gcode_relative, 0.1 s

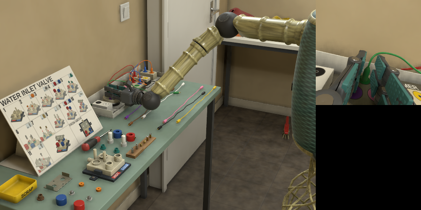R 1050 -141 75, 99 -12 -1, -12 -99 0, 20. Base. Camera -23 1583 906, 39 -82 -41, -90 -43 0

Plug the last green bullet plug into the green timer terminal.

G91 G1 X-13.5 Y-5.0 Z1.9 A-0.9 B2.8 C0.2 S20.0
